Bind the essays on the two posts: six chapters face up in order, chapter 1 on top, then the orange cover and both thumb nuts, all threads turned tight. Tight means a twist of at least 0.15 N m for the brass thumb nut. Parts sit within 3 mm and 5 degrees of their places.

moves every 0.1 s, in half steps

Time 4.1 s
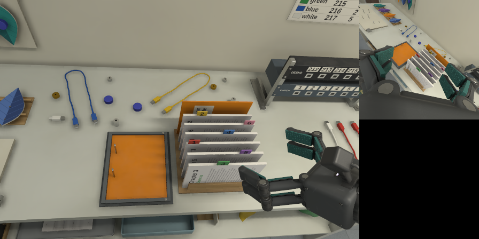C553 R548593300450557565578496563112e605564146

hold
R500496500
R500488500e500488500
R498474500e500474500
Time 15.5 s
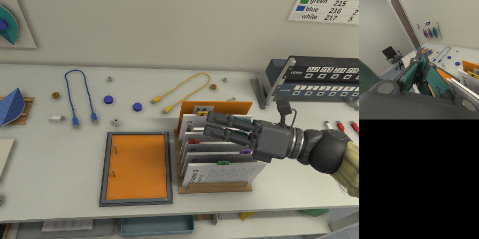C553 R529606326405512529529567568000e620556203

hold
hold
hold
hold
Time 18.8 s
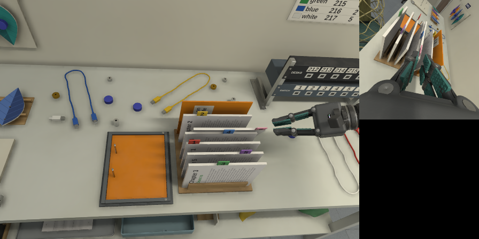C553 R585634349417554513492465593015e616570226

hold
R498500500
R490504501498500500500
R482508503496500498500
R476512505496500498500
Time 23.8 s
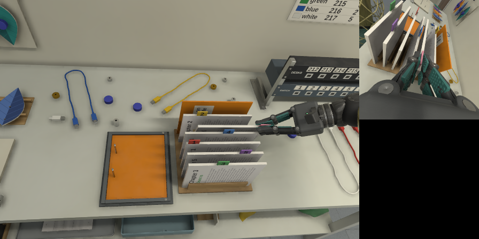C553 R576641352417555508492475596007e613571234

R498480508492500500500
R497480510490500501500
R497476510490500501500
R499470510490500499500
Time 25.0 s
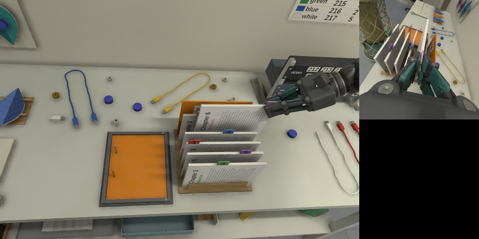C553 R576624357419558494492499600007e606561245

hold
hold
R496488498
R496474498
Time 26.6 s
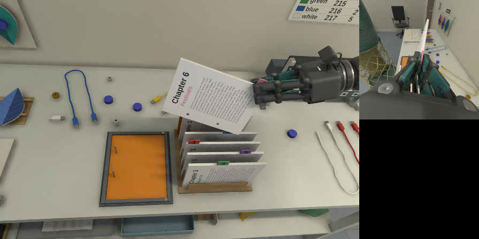C553 R555598345408538503513525596007e611547226

R449518461475522522500e525518450
R451520461477522521500e525520446
R452520463477522521500e521518451
R452518463475522522500e519518453
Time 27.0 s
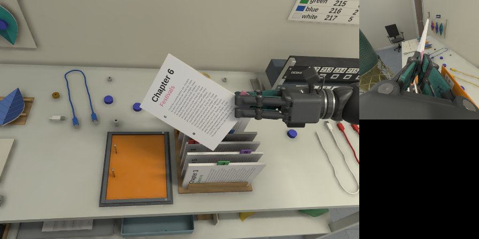C553 R544602337404525513523544587007e616550215

R449518461475522522500e519518451
R449520461475522522500e517518453
R451520461475522520500e517524453
R452520463477522519500
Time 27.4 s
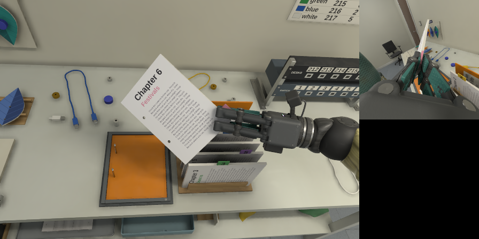C553 R535605329404515524528561574007e619554205

R451518461477522521500
R449518461475522522500
R449520461475522522500
R452520463477522521500
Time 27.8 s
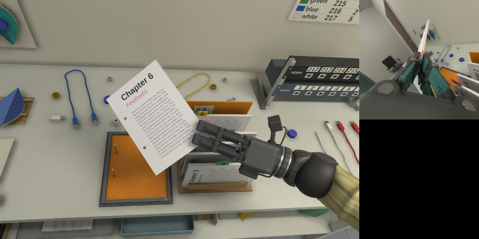C553 R523609320409506540529579555007e622560196

R452520463477520519500
R452522463477520519500
R454526465477522521500e513580459
R456532469477522521500e510588467
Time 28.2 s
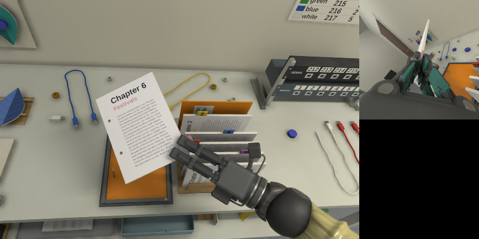C553 R512614313416502554525590535007e625572188

R462536476479520519500e507582478
R467540482481518517500e503586482
R471548488483514517500e499590488
R478558495485514515500e497596490
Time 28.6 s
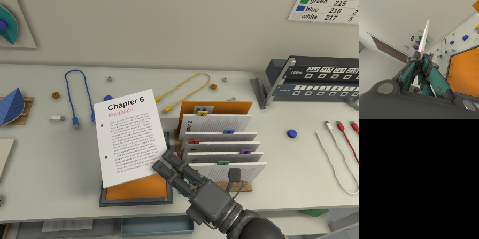C553 R505623309424501565516597518007e626591184

R484562503487514513500e491604491
R486572507487514513500e488590501
R491588517487514513500e489566519
R493598524487512513500
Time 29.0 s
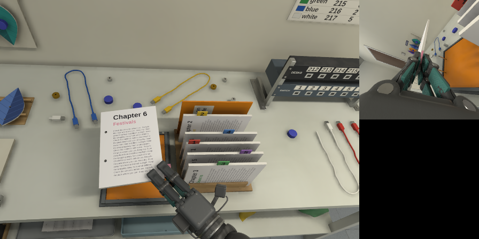C553 R503638310431501573508599506007e624609184

R496592526489510511500
R499576518492508506500
R501554510494506504500
R498538504
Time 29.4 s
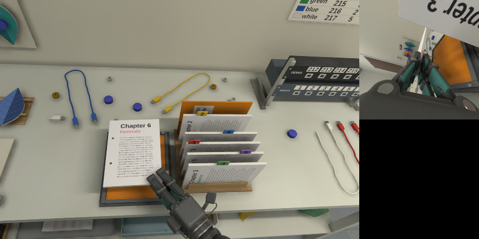C553 R502654314436502576503600500007e621618190

R498530502
R500520500
R500508500
hold
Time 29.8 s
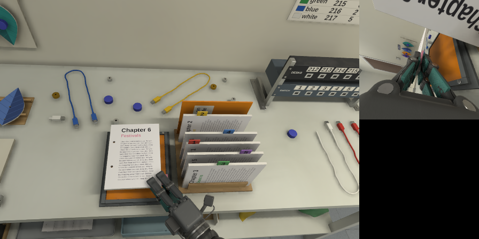C553 R502660315436503577502600498007e621620190

hold
R498502502
R498506502502502502500
R498508502
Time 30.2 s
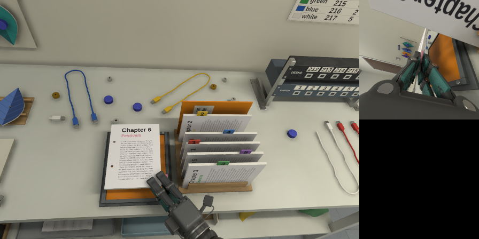C553 R502661315437502577502600499007e620621191

R498508500502500500500
R498508500
R496510500
R496512500
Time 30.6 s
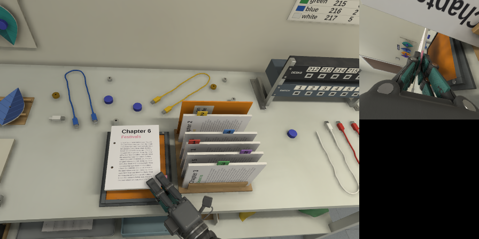C553 R502663315436502577502600499007e620622191

R498514500500500500500
R500520500498500496500e498510496
R502526498496500492500
R502528498496500492500
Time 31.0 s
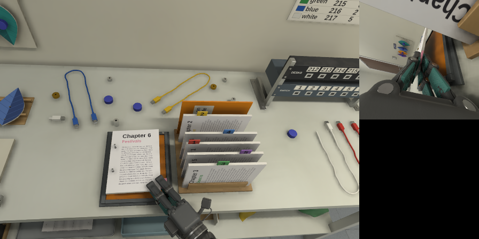C553 R502668315437507577506600497007e620623191

R502522498498500494500
R500512498498500496500
R500504498
hold
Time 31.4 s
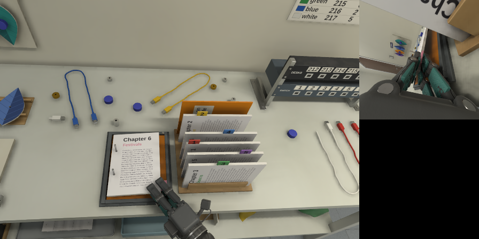C553 R502670315437510577509599495007e620623191

hold
R500498500500500500510
R500498500500500500508
hold
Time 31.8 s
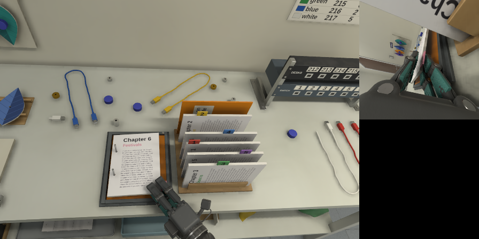C553 R502670315437510577509599495015e620623191

hold
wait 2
R508498494
R517500485
R527500476
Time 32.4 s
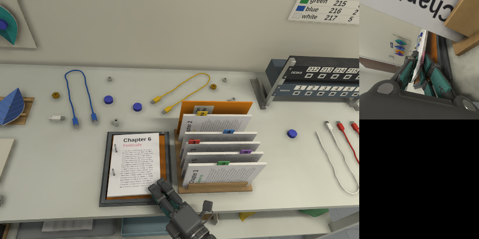C553 R504670313437510577509599495015e620622189

R532498472
R534494470502498498500
R532488468506496496500e514454467
R532468466511488491500e514440469
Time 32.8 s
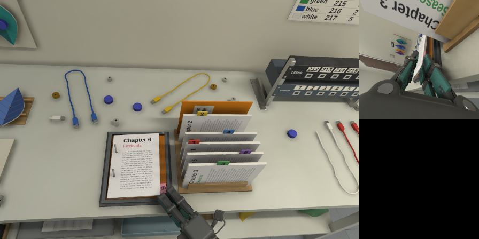C553 R510670308436509577510599496015e622615181

R530452462517482485500e516424469
R530448466519478483500e515414479
R531450476519478483500e511412491
R535452488519478483500e508408505
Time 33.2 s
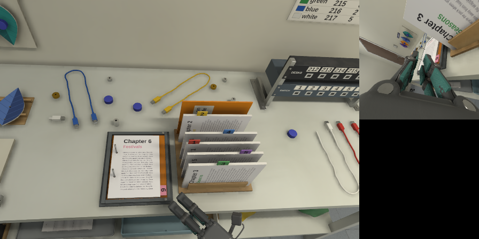C553 R518659300427507568521597512015e625599176

R538454496519476483500e505408518
R542452499521476483500
R544450503523476483500
R544448503523474481500
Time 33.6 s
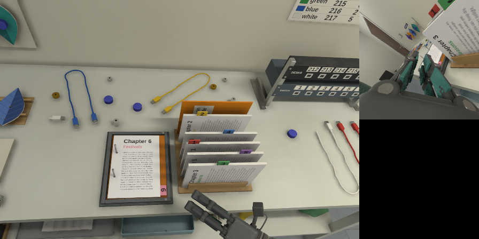C553 R528649299418508556529590531015e626580177

R546448505523474481500
R549450507523474481500
R547456509523474481500
R547460513523474481500
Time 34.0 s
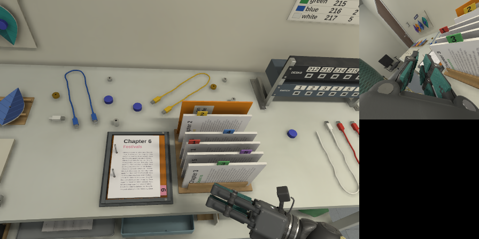C553 R538639299410512541534579551015e625566180

R549462519525476480500
R550466523525476480500
R550472527523474481500
R550478533523474481500e493480543
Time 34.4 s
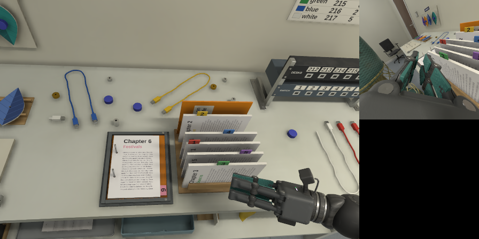C553 R549632303406519527533563570015e623558186

R550482537523474481500
R553488541525476480500
R553492547525476480500
R553498549523476481500
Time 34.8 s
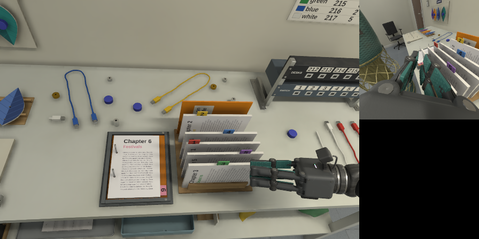C553 R561629312406530514527545585015e621556197

R553500553523476481500e488500567
R553502553523476481500e488506565
R553502553523476481500
R553502553523476481500
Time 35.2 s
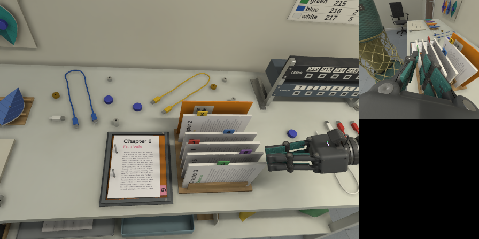C553 R572630321408540504517529594015e619556211

R547502551523476481500
R537510546523476481500
R520524535525476480500
R501532522523476483500e490508531
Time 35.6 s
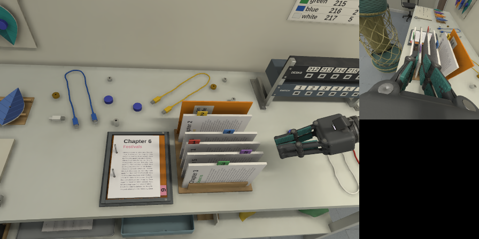C553 R582632332416554495500509600015e615556224

R489530509515482487500e495508516
R486520503509490491500
R492508500
hold
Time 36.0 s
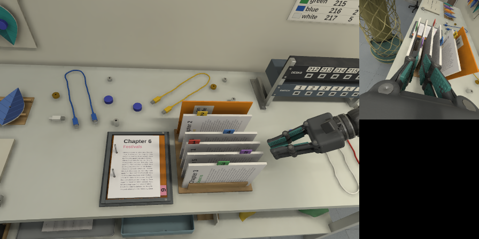C553 R580637333420560493491501600015e614557226

R498500500
hold
hold
R492504500
R484512499
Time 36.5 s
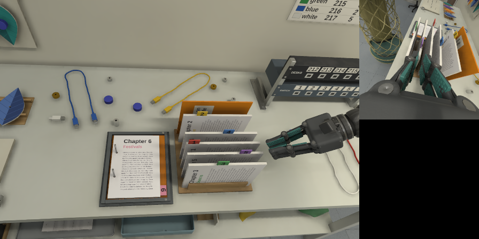C553 R579637333420560493492501600015e614557226

R476518497
R470522498
R466524498
R466524496
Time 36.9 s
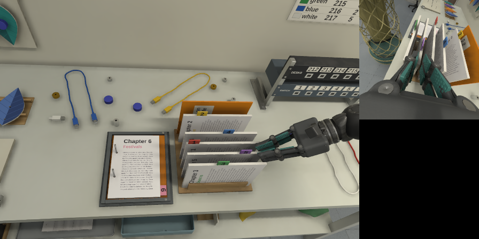C553 R573643332420560493492501600015e614558227

R472520498502500500500
R480514497
R490506499
hold
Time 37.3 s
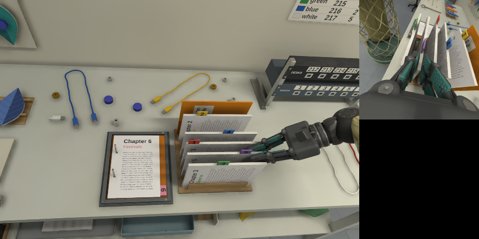C553 R569645332420560493491500600015e614558227

hold
R500500500500500500485
hold
hold
hold
